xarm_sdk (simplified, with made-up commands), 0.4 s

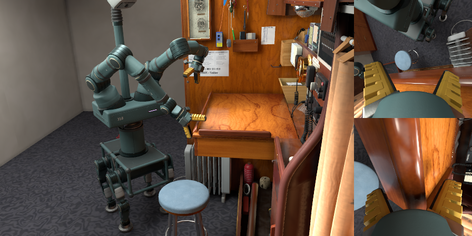R 589 144 800, 55 56 -62, 44 44 79, 87. L 211 364 951, 4 -51 -86, -24 83 -50, 87. Camera 1786 -707 1410, -80 48 -35, 53 84 -5
right.set_servo_cartesian([589.4, 144.0, 800.2, 128.2, 0.0, 135.2])
right.set_gripper_position(848)
left.set_servo_cartesian([210.9, 363.5, 950.9, -149.9, -5.2, -166.8])
left.set_gripper_position(848)

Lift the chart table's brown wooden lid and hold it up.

right.set_servo_cartesian([589.4, 143.6, 800.4, 128.2, 0.0, 134.9])
right.set_gripper_position(482)
left.set_servo_cartesian([211.0, 363.5, 950.9, -149.9, -5.2, -166.8])
